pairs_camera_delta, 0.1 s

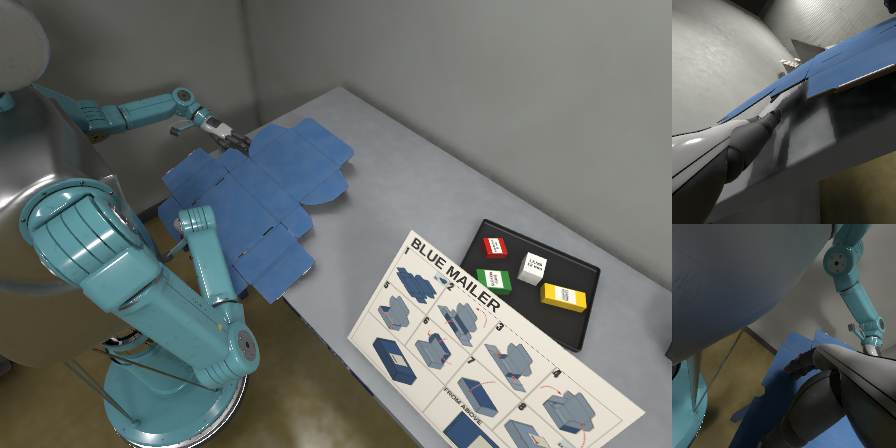R -365 59 1021, -1 62 79, -60 -64 49, 96, tips 15 -12 123, 22 106 124, 4 107 125. L -329 -223 1285, 33 70 64, -85 -7 52, 30, tips 55 -104 74, 27 -143 97, 4 -153 102. Base. Camera 1622, 1 -62 -79

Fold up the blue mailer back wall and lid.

R: position x=+0 y=+0 z=+0 rotation rx=-0.2 ry=+0.1 rz=+0.0 grip=-1 thumb thumb_x=+0 thumb_y=+0 thumb_z=+0 index index_x=+0 index_y=+1 index_z=+0 middle middle_x=+0 middle_y=+0 middle_z=+0 | L: position x=+34 y=+15 z=-10 rotation rx=+0.1 ry=+0.0 rz=-0.1 thumb thumb_x=+0 thumb_y=+0 thumb_z=+0 index index_x=+0 index_y=+0 index_z=+0 middle middle_x=+0 middle_y=+0 middle_z=+0 | base forward=+0 left=+0 turn_left=+0.0
